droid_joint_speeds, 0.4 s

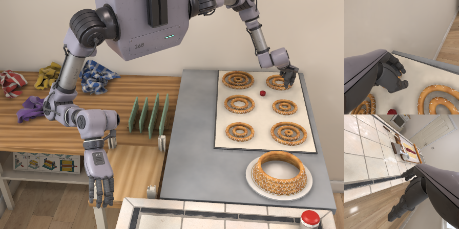R joints -20 23 135 -1 -79 9, 360 -379 252, 0 -29 -96, 100 0 0, 96, tips 15 -12 123, 26 105 124, 5 106 125, -16 106 122, -40 102 103. L joints -59 61 80 20 -45 140, 43 750 82, 0 0 -100, 35 -94 0, 21, tips 15 -29 124, 22 -65 126, 5 -65 125, -11 -40 66, -27 -37 59. Torso joints 717. Base. Camera 1324 -676 1253, -70 41 -59, 53 85 -3

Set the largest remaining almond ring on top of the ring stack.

[0.00, 0.00, 0.00, 0.00, 0.00, 0.00, 0.00, 0.000, 0.000, 0.000, 0.000, 0.000, 0.000, 0.000, 0.000, 0.000, 0.000, 0.000, 0.000, 0.000, 0.000, 0.000, 0.10, -0.19, -0.59, 0.11, 0.49, -0.36, 0.79, 0.000, 0.000, 0.000, 0.000, 0.000, 0.000, 0.000, 0.000, 0.000, 0.000, 0.000, 0.000, 0.000, 0.000, 0.000, 0.000, 0.000, 0.000, 0.000]
